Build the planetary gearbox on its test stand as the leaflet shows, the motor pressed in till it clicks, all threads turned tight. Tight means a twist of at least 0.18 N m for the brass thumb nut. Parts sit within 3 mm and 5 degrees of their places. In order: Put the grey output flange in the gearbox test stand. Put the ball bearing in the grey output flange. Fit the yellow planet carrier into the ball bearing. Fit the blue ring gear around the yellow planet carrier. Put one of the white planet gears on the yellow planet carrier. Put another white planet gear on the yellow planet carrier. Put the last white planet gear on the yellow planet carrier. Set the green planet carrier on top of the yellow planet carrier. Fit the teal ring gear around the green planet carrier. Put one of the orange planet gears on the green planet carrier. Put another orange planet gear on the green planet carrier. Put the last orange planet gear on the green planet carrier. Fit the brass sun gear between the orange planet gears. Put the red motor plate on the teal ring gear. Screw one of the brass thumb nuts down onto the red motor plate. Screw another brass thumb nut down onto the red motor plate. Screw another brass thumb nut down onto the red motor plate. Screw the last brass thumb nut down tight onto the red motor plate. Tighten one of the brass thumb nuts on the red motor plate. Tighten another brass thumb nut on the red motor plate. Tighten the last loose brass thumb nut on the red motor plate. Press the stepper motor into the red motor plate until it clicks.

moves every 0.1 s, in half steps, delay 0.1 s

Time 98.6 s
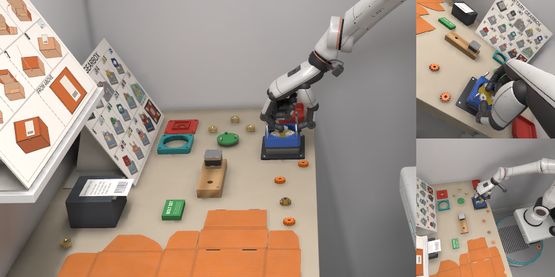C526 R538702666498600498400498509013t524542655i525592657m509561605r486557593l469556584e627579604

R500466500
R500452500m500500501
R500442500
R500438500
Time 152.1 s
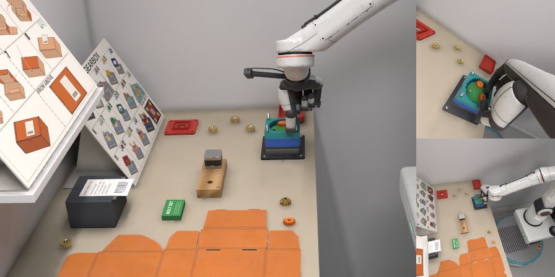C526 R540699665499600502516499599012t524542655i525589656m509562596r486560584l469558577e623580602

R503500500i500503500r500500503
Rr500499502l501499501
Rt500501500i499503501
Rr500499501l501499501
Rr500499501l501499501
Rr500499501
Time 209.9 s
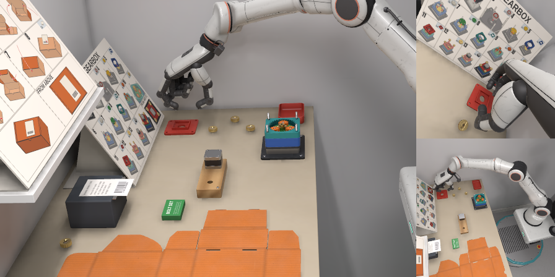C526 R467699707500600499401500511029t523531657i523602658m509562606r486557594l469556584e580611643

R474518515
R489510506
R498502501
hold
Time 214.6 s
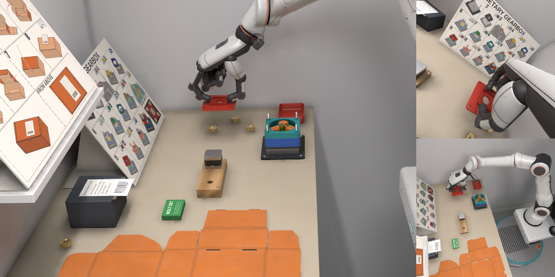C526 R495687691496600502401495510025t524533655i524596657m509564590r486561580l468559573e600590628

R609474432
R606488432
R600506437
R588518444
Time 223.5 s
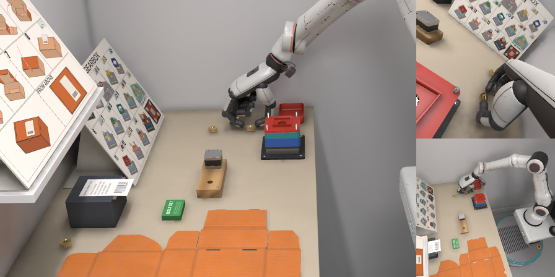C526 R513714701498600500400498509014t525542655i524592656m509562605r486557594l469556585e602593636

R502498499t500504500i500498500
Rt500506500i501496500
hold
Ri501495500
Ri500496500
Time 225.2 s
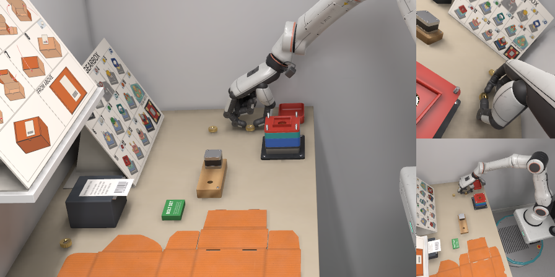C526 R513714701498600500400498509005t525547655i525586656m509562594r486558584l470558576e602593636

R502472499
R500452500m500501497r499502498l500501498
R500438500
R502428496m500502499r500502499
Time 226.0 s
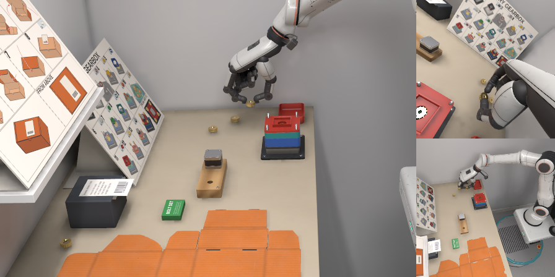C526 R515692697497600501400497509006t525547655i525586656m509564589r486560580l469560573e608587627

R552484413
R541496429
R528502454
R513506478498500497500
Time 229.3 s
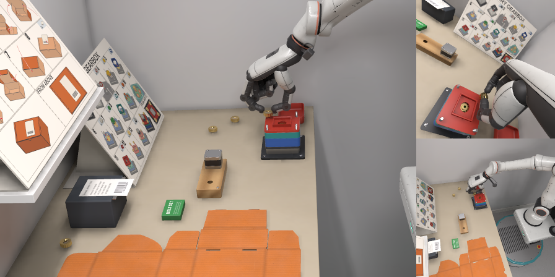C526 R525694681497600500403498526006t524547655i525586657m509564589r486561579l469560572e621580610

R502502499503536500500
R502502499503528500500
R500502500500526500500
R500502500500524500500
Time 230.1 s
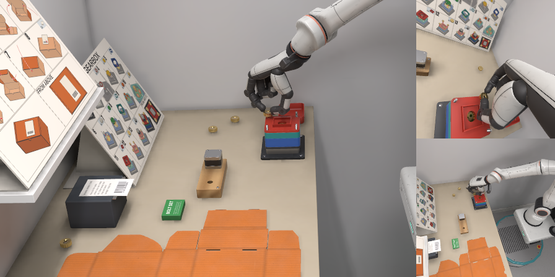C526 R526694680497600502425496566006t524547654i525586657m509564589r486561579l469560572e625580604

R500502500502524499500
R502502499502530499500
R502502499500536500500
R500502500502538499500
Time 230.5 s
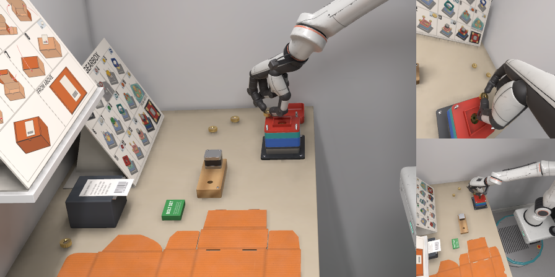C526 R526694680497600503440496580006t524547654i525586657m509564589r486561579l469560572e625580603

R501502502500540497500
R501502502500552497500
R502502499500572497500
R502502499502586499500
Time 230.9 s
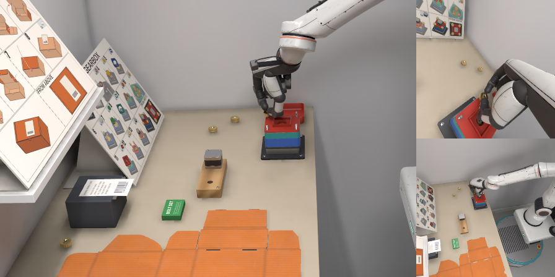C526 R526694680498600504469496595006t524547655i525586657m509564589r486561579l469560572e621580604

R500502500502592499500
R500502500499594498500
R500502500498598497500
R500502500498602497500
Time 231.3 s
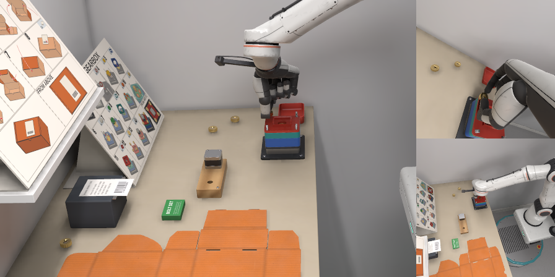C526 R526694680500600505536496593006t524547655i525586657m509564589r486561579l469560572e605584610

R500502500498604497500
R500502500499608498500
R500502500499610498500
R500502500497612500500
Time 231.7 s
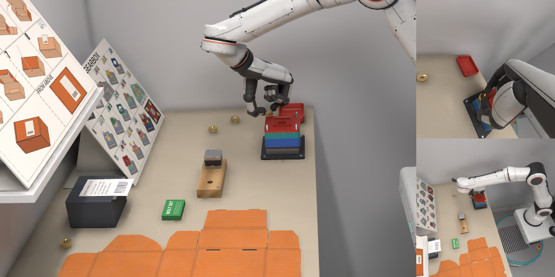C526 R526694679503600503591496541006t524547655i525586657m509564589r486561579l469560572e585595620

R500502500496614501500
R500502500496616501500
R500502500497610502500
R500502500497600502500
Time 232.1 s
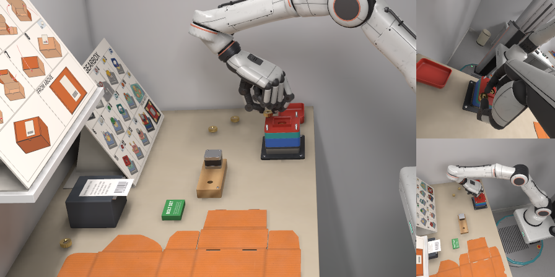C526 R525694679504600499590496457006t524547655i525586657m509564589r486561579l469560572e576609635

R501502502497592502500t501508497
R502502499497562502500t501504498i501496498
R502502499497526502500t500499500i500500501
Ri500501500
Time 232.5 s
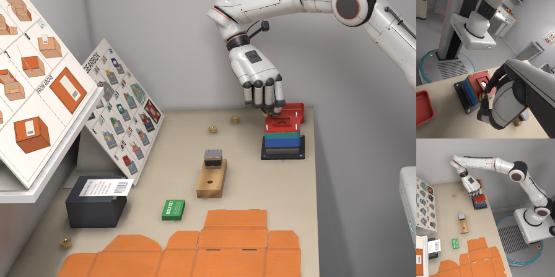C526 R525694679503600497547496412007t524547655i525586657m509564589r486561579l469560572e580610643

Rt500498500i500503500
R502500499500500503500t500497501i499503500
Rt500495500i499505500
Rt500497500m500499506r500498505l501497503
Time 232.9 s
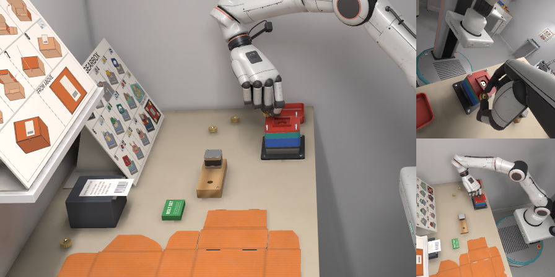C526 R525695679502600496545495411010t524545655i525588657m509564589r486561579l469560572e580610643

Rm500499508l500498504
Rm500500508r500496506l501497508
Rm500500508r500498507l500499505
R503496498500474500500m500499507r500499506
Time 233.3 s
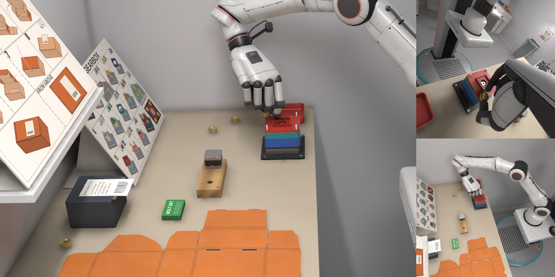C526 R525695679502600496545496411014t524542655i524592657m509563597r486558585l469557577e581610643

R505494496500438500500m500500503r500500506l500500502
R502494496500416500500m500500503r500500503l501500502
R502496496502400499500r500500503l501500502
R505496496502388499500l501500502
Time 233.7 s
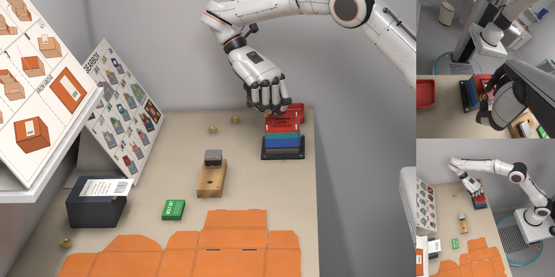C526 R525694679502600496575496434014t524542655i524592657m509562603r486557592l469556581e577610639

R505496496503382498500m500500501l500500502
R504496499503382498500m500500501
R503496498503388498500l500499501
R504496499503392498500
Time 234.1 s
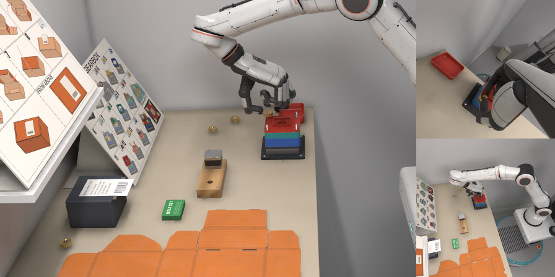C526 R526694679503600499599497514014t524542655i524592657m509562605r486557594l469556584e580600625

R503496500502394499500
R503496500503396500500
R502498499503400500500
R502500499501404502500
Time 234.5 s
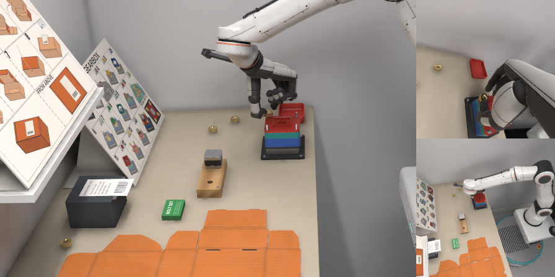C526 R526694680503600502558496581014t524542655i524592657m509562605r486557594l469555584e596588613

R501500502501406502500t500502500i500497500
R503500500502408503500t501505500i501495500
R502500499501410504500i501494500
R502500499501426504500t500499500i501494500
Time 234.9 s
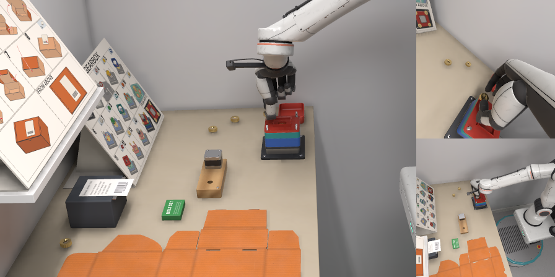C526 R526695681501600504491496599011t524543655i525590657m509562605r486557594l469555584e615581607

R501498502501462504500t499499500i500499499
R503500500500502503500t499501499i500498498m500500497r500501497l501501498
R503500498501548502500m500500496r500500496l501501497
R500498497501580502500t500504499i500496499m500500495r500500496l501501496
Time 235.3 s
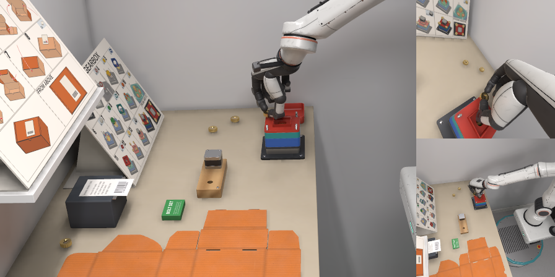C526 R526695681499600504461496592009t524544654i525586656m509562605r486557593l470555584e622580604

R500500497500592500500m500500496r500501496
R500502497499594498500l500500498
R498502497500594497500t502505499i501497499m500500498r499501498l500500498
R496502498499598496500t502506498i501497499m500500497r499501498l500501498
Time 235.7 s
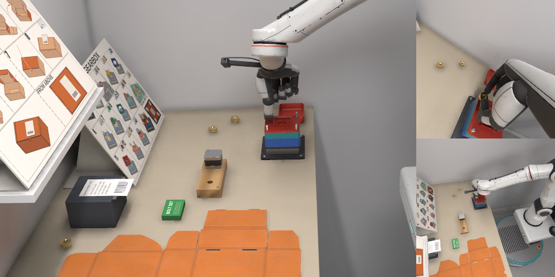C526 R527695680500600504524496597007t523545654i525584656m509562599r486558588l470556580e608583609

R497502500498602497500t502507498i501496498m500500497r499501497l500501498
R497504500499606498500i500495498m500500497r500501497l500501498
R497504500499610498500t502508497i500494497m500501497r500501497l501501498
R498504501497612500500i501493497m500501497r500501497l501501498
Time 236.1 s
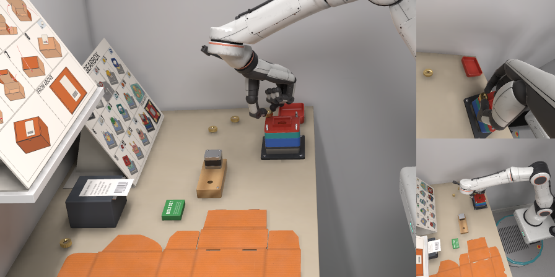C526 R526695679503600503585496552006t523546655i526584656m509562596r486559585l469558577e587593618

R498504501496614501500t502509497m500501497l501501498
R498504501496616501500i502492496r500501497l500500498
R498504501497618502500t503510496m500500498l500500498
R500504503498610501500
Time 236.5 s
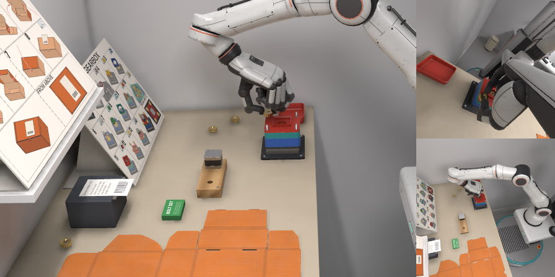C526 R525695678504600499595496470007t523546655i526584656m509563592r486560582l469559575e576607632

R501504504498598501500m500500498r499501498l500501499
R502502503497580502500t501507498i500494498r500501499
R504500502497546502500t500502500i500499500m500500501r500500501l500500501
R504500502498504504500t500499500i500501500r500499501
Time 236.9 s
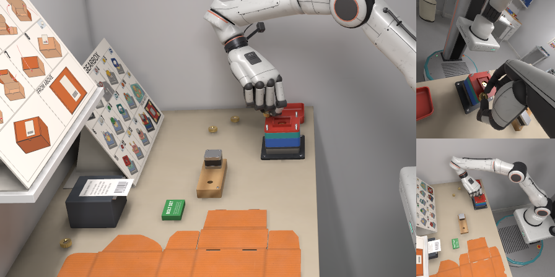C526 R524695679503600497550496414007t524546655i526584656m509563590r486561580l469559573e579610642

R504498499498458504500t501498500i501502500
R504496499500426503500t501497500i500502500
R502494496501406502500t500497500i499504500m500500501
R504496495502392499500t500497500i499505500m500499507r500497504l500499502
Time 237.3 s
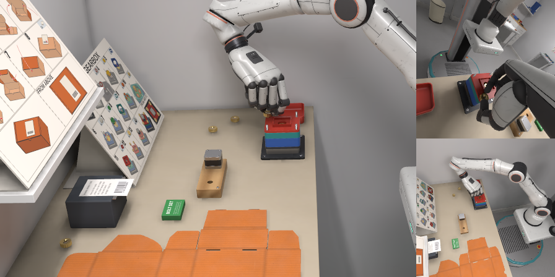C526 R525694679502600496568496427009t524544655i526586656m509563591r486560581l468559574e578611640

R505496496500384497500i499504500m500500508r501496505l501497507
R504498499502380496500m499500509r500499508l501498505
R504496499503384498500t501500500m499499507r500500506
R502496499502390499500m500500503r500501505l501500502
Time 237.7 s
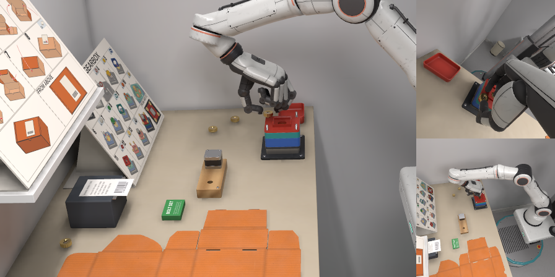C526 R526694679504600499600496503014t524541655i525591656m509563600r486556587l469556579e579602627

R503496500503392500500m500500503r500500503l501500502
R503496500503394500500m500500502r500500503l501500502
R502496499503396500500l500500502
R503498500501402502500l500500502
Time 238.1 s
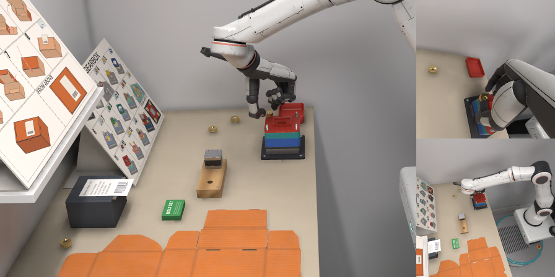C526 R526694680503600502566496575014t525541655i525591656m509562604r486557592l470556582e594589614

R503500500501404502500
R503500500501408502500t500505500i501495500l501499502
R502500499501410502500
R500500500501414504500i500495500
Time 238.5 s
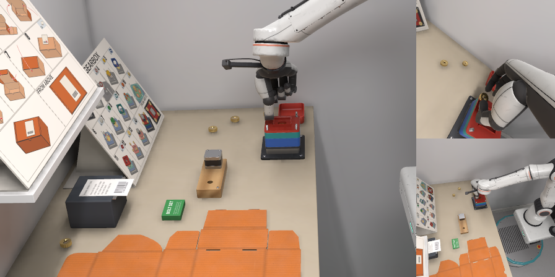C526 R526695680502600504499496600012t525542655i525591657m509562605r486557593l469556584e613581607

R501500502501442504500t499498500i499500500
R504498502501478504500t500500499i500498499m500500499r500500499l500500499
Rt500501498m500500497r500501497l500501497
R500498500t501504498i501495498m500500495r500500496l501500496
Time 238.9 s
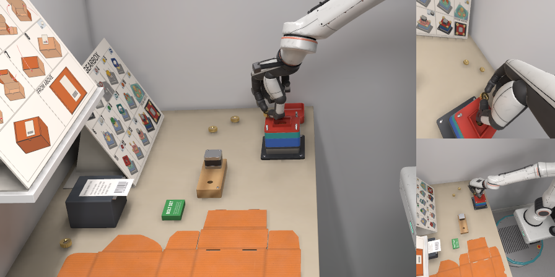C526 R526695680499600504458496591009t524544654i525587657m509562605r486557593l470555585e622580604

Rt500503500m500500495r500500496l501501496
R500498500500500500500t500503500i500497499m500500496r500501496l500501497
Rt500504499i500497499m500500497l500501498
Rt500505499i500496499m500501497r499501497l500501498
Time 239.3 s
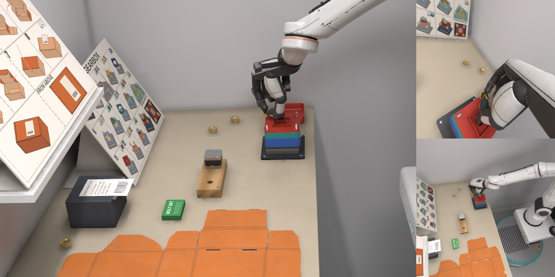C526 R526695681498600504458496591007t525545654i526585656m509562599r486557588l470557580e622580604

R502500499500502500500t501506498i501495498m500501497r499501497l500501498
R502502499500530500500t501507498i501494498m500501497r499501497l500501497
R502502499500566500500t501507497i501493497m500500497r500501497
R500502497500588500500t501508497m500500497r500501497l501500498
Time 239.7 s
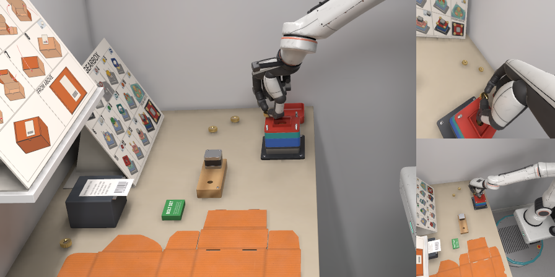C526 R526695680499600504466496594007t525546654i525585656m509563595r486559585l469558577e621580605

R500502497500592497500t501509497i501492497l501500498
R500502497500594497500m500501498r500502498
R500502497499598498500t501510496m500501498r500502498l500501498
R499502498499600498500
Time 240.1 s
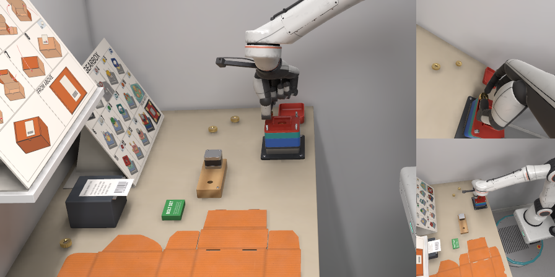C526 R526695680501600505533495594007t524546655i525584657m509563592r486560582l469558574e605584610

R499502498498604497500
R499502498497608500500m500500498r499500498l500500499
R499502498497610500500
R499502498497614500500
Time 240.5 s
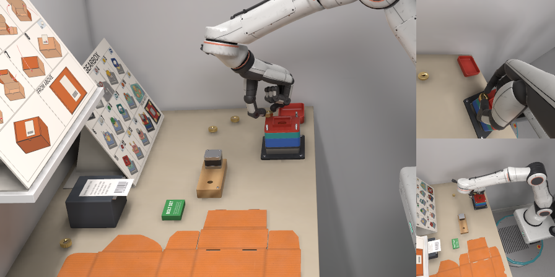C526 R526695679503600503590496544007t524546655i525585657m509564590r486561580l469559573e585595619

R498504501497618500500
R498504501498618501500
R498504501497614502500
R498502501497604502500
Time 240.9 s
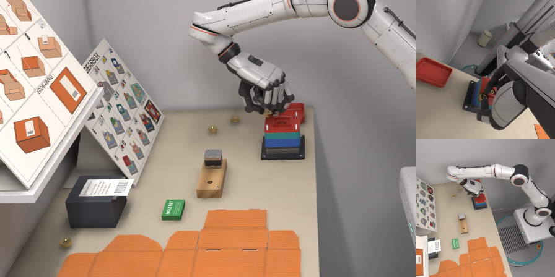C526 R525695679505600499591496459007t524546655i525585657m509564589r485561579l468559572e575609634

R501502502497592502500t502509497r500501500
R501502502498562504500t501504499i501497499
R503500500t500499500i500501500r500499500
R502498499500480503500r500499500
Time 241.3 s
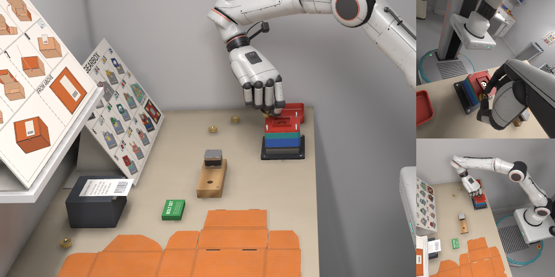C526 R525695679503600496547495412007t524546655i525585657m509564589r485561579l468559572e580611643

R503496498500440503500t500498500i499502500
R502494496501414502500t500497500i500503500
R503494498502400499500t500496500i499505500m500500501l500500501
R505496496500388497500m500499507r500499502l500499502
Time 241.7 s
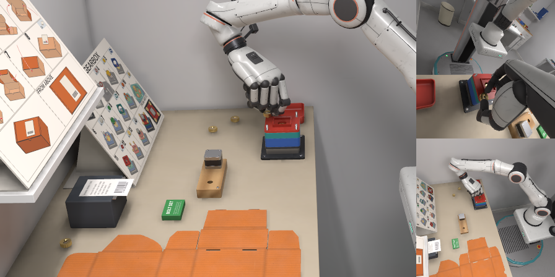C526 R525695679502600497575496434010t524544655i525587657m509564589r486560580l468559572e577610639

R506498498500382497500t500499500m500497510r500498509l501497507
R504496499502382499500i500501500m500498511r500498507l501498505
R504496499503384498500m500500508l502498507
R504496499504386499500m500501506r500500503l501499506
